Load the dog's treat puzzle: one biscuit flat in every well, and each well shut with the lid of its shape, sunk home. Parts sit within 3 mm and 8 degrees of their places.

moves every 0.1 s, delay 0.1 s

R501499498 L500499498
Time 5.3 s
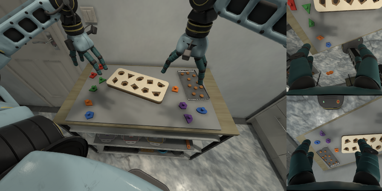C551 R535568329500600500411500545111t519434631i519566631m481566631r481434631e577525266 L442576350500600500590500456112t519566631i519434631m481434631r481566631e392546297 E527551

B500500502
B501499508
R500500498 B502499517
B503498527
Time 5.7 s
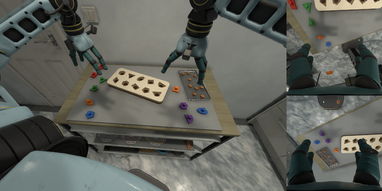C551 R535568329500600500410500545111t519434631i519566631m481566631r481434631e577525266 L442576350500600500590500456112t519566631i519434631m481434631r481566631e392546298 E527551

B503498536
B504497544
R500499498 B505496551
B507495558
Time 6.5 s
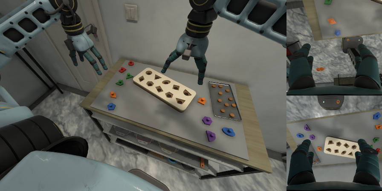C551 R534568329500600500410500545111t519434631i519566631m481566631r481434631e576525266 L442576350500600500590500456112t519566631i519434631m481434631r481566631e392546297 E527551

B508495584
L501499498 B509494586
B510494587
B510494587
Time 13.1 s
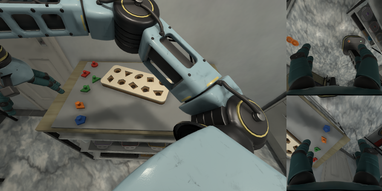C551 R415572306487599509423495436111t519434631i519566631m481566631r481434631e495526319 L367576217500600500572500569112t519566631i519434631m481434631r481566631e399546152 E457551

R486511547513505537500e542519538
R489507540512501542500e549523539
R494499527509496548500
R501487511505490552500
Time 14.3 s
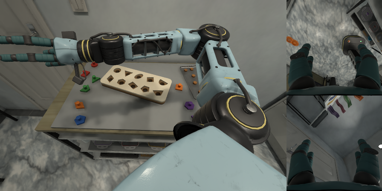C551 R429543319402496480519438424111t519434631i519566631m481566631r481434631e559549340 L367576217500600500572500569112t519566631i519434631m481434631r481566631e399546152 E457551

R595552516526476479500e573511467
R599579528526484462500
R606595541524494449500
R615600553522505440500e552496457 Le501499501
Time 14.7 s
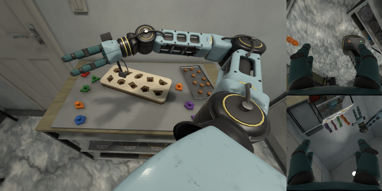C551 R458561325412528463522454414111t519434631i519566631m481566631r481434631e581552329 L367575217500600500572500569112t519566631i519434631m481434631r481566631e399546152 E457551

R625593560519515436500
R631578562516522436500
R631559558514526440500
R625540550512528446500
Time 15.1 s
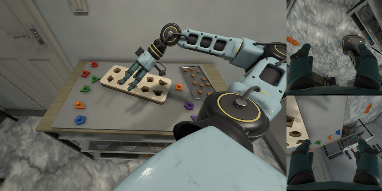C551 R490587341436575482487466407111t519434631i519566631m481566631r481434631e592551318 L367576217500600500572500569112t519566631i519434631m481434631r481566631e398546152 E457551

R612525539511527453500
R594513529509524462500e512490478
R571505519507519471500e508495485
R547501511504513481500
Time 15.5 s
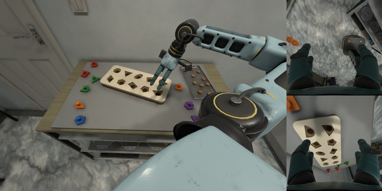C551 R523596354475597503452490413111t519434631i519566631m481566631r481434631e599546308 L367576217500600500572500569112t519566631i519434631m481434631r481566631e398546152 E457551

R526499506
R512499502501504494500
hold
hold
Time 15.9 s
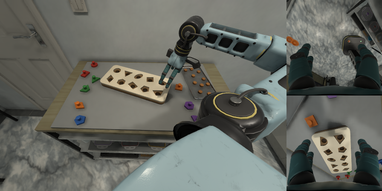C551 R533595356488599507443499418111t519434631i519566631m481566631r481434631e600546306 L367576217500600500572500569112t519566631i519434631m481434631r481566631e398546152 E457551

hold
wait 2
R504499500501498501500t500502500i500498500m500498500r500502500
R508499500501497501500t500512500i500488500m500488500r500512500
R514499501502495502500t500512500
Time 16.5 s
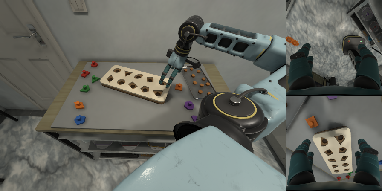C551 R533595356489599508443500418111t519434631i519566631m481566631r481434631e600546306 L367576217500600500572500569112t519566631i519434631m481434631r481566631e398546152 E457551

R518499501502494502500t500511500i500489500m500489500r500511500
R524499502502492503500t500511500i500489500m500489500r500511500
R528499502502491504500t500511500i500489500m500489500r500511500
R533499503502489504500t500511500i500489500m500489500r500511500
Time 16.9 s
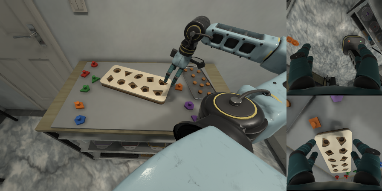C551 R537595357486599509448500414087t519449631i519552631m481552631r481448631e602545301 L367576217500600500572500569112t519566631i519434631m481434631r481566631e398546152 E457551

R536499503502488504500t500511500i500490500m500490500r500511500
R537499503503488505500t500511500i500489500m500489500r500511500
R539499503503488505500t500511500i500489500m500489500r500511500
R539499503502487505500t500512500i500489500m500489500r500511500e506506478
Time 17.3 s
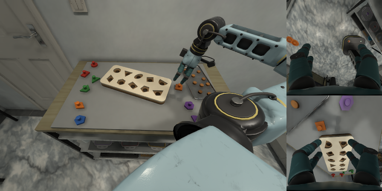C551 R547595358480598509459500409061t519463631i519540632m481540632r481460632e605545293 L367576217500600500572500569112t519566631i519434631m481434631r481566631e398546152 E457551

R539499503502487505500t500511500i500488500m500488500r500512500e505508481
R539499504502487505500t500506500i500490500m500490500r500507500e504508484
R539500504502487505500t500503499i500494499m500494499r500506499e503507487
R539501504502487505500t500503499i500496499m500496499r500504499e502507491
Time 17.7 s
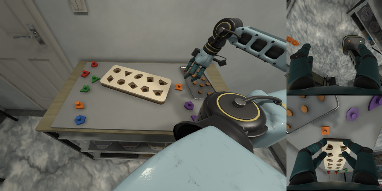C551 R560595359473596508473500404034t519476632i519526632m481526632r481473632e607547285 L367576217500600500572500569112t519566631i519434631m481434631r481566631e398546152 E457551

R538503504501487505500t500501500e501506495
R538507503501488505500r500502500e501506496
R536511503501488505500i500499500m500499500e501507498
R533517503501490504500e500507502
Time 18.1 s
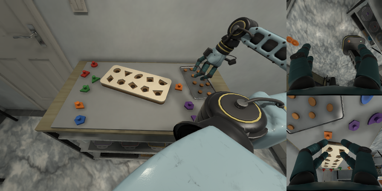C551 R571596361467594504487500401030t519477631i519524631m481524631r481476631e607549284 L367576217500600500572500569112t519566631i519434631m481434631r481566631e398546152 E457551

R528523503501491503500e500508503
R521530502501493502500
R513533501
R507534500
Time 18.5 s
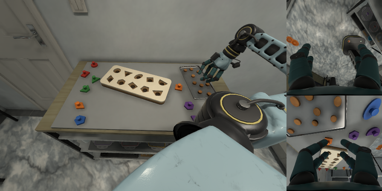C551 R579602362463593502495500400030t519477631i519523631m481523631r481477631e607551285 L367576217500600500572500569112t519566631i519434631m481434631r481566631e398546152 E457551

R503533499500499500500
R502530499
R501526499
R500521500
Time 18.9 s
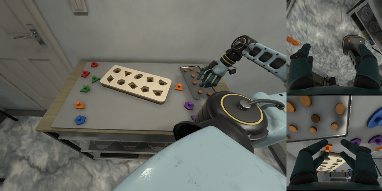C551 R581613362462592501498500400030t519477631i519523631m481523631r481477631e607553286 L367576217500600500572500569112t519566631i519434631m481434631r481566631e398546152 E457551

R500515499
R500509499
R501505499
hold
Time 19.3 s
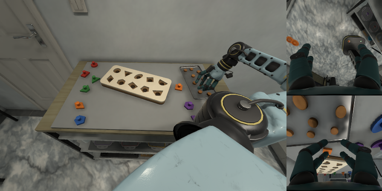C551 R581618362462593501498500400030t519477631i519523631m481523631r481477631e607553286 L367576217500600500572500569112t519566631i519434631m481434631r481566631e398546152 E457551

hold
hold
R499510500e500506501 Le500500500
R499520500
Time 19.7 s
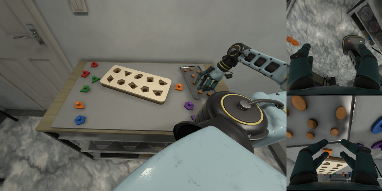C551 R581619362462593501498500400030t519477631i519523631m481523631r481477631e607554286 L367576217500600500572500569112t519566631i519434631m481434631r481566631e398546152 E457551

R499527500
R500527499
R500520499
R500513499t500506500i500496500m500496500r500505500
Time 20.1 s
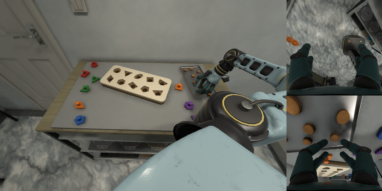C551 R580627362462593501498500400030t519477631i519523631m481523631r481477631e606556288 L367576217500600500572500569112t519566631i519434631m481434631r481566631e398546152 E457551

hold
Rt500506500i500496500m500496500r500505500
Rt500504500i500496500m500496500r500505500
Rt500501500i500495500m500496500
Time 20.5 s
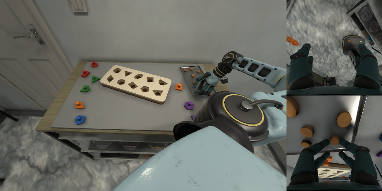C551 R580628362462593502498501400022t518482631i519520631m481519631r481481631e606556288 L367576217500600500572500569112t519566631i519434631m481434631r481566631e398546153 E457551

Rt500504499i500495499m500496499r500504499
R500500499t500505498i500494498m500496498r500505498
R498490500t500507498i500493498m500495498r500505498
R494477501
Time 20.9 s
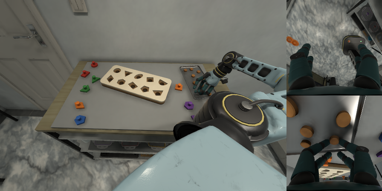C551 R580628362463593501498500400020t518483631i519519631m481515630r481486630e606556288 L367576217500600500572500569112t519566631i519434631m481434631r481566631e398546153 E457551

R477465503t500505499i500494498m500498500r500501500e500496500
R457461506t500504499i500494498m500501500
R437470510m500501501
R423482512
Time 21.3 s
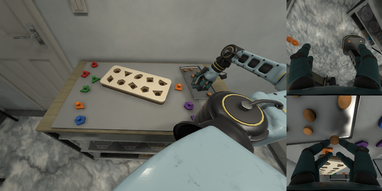C551 R570618364463593501497500400019t518483631i519519631m481513629r481488630e606554289 L367577217500600500572500569112t519566631i519434631m481434631r481566631e398546152 E457551

R415492514i500493498e489498538
R412497514t500505499m500499500r500501500e484501544 L500500500
R411498514i500492497m500498499
R411498513
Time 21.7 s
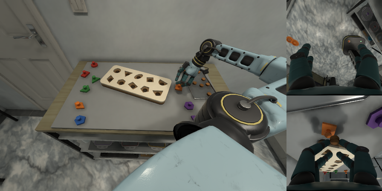C551 R545616368463593501498500400019t518483631i519519631m481513630r481488630e602553302 L367576217500600500572500569112t519566631i519434631m481434631r481566631e398546152 E457551

R411499513t500505498
R411499513
R411499514
R410499513
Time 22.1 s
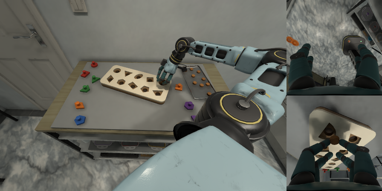C551 R521616372463593501498500400019t518483631i519519631m481512629r481489630e595553314 L367576217500600500572500569112t519566631i519434631m481434631r481566631e398546152 E457551

R410499514
R410499513
R410499514e432502543
R410499514e426500538
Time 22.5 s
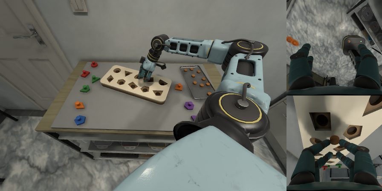C551 R494616376463593500498500400019t518484631i519519631m481512629r481489630e579554330 L367576217500600500572500569112t519566631i519434631m481434631r481566631e398546152 E457551

R410499514
R411499514
R412499514
R415500514
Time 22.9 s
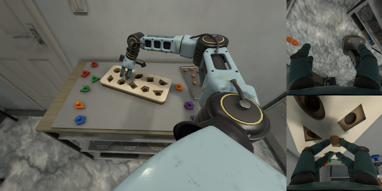C551 R467615380463593500498499400019t518484631i519519631m481512629r481489630e556554340 L367576217500600500572500569112t519566631i519434631m481434631r481566631e399546152 E457551

R426503511
R442506509
R463505505
R481503503
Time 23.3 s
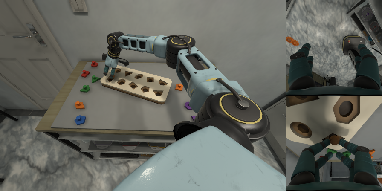C551 R445617384463593500498499400019t518484631i519519631m481512629r481489630e532556342 L367576217500600500572500569112t519566631i519434631m481434631r481566631e399546152 E457551

hold
Rt500504499i500494499m500501501r500499500
Rm500502501
hold
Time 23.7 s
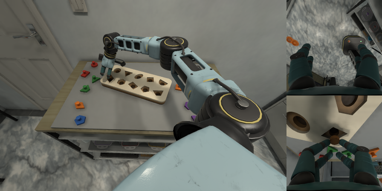C551 R442617384462593501498500400019t518483631i519519631m481512629r481489630e526557341 L367576217500600500572500569112t519566631i519434631m481434631r481566631e399547152 E457551

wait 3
R502499499
hold
hold
R502499500
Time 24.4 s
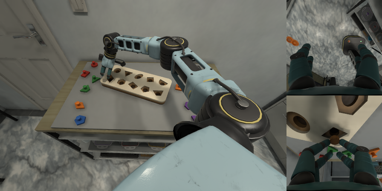C551 R442617384462593501498500400019t518483631i519519631m481513630r481488630e526557341 L367576217500600500572500569112t519566631i519434631m481434631r481566631e399546152 E457551

hold
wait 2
R501510499
R500518500
R500520500
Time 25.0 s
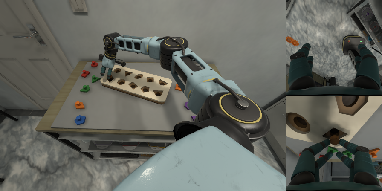C551 R442619384462593501498500400019t518483631i519519631m481513630r481488630e526558341 L367576217500600500572500569112t519566631i519434631m481434631r481566631e399546152 E457551

Rt500502499i500495498
Rt500501500i500498500
Rt500499500i500501500m500501500r500499500
R501501499t500497500i500504500m500504500r500496500
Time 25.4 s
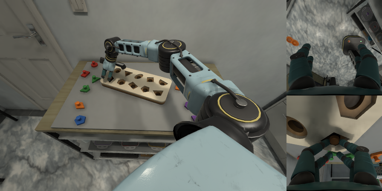C551 R442622385462593501498500400020t518482631i519519631m481513630r481488630e525559340 L367576217500600500572500569112t519566631i519434631m481434631r481566631e399546152 E457551

Rt500496500i500506500m500505500r500495500
R501500499
Rt500497500i500506501
Ri500506501
